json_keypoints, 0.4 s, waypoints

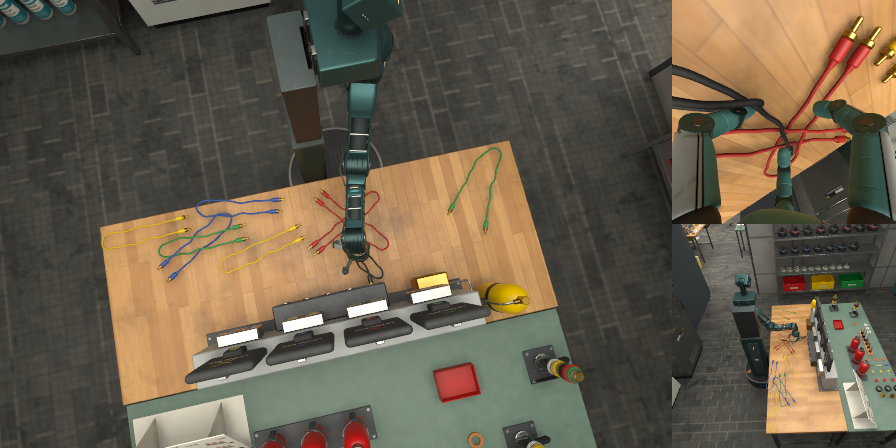R -41 -442 54, -12 32 -94, -35 87 34, 76, tips 0 -46 153, 41 23 152, -40 23 152. Base. Camera -123 -564 1482, 3 14 -99, 98 -21 0
{"arm": {"points": [-26.2, -480.3, 166.7, -24.3, -483.7, 37.5, -57.8, -399.9, 70.6], "thumb": [0.0, -46.4, 152.6], "index": [40.5, 23.4, 152.1], "middle": [-39.9, 23.0, 152.2]}, "base": [0.0, 0.0, 0.000]}

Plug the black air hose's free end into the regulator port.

{"arm": {"points": [-12.1, -470.3, 173.7, -10.5, -474.6, 44.6, -43.8, -391.0, 76.7], "thumb": [0.0, -45.2, 152.7], "index": [40.4, 23.0, 152.0], "middle": [-39.8, 23.0, 152.1]}}
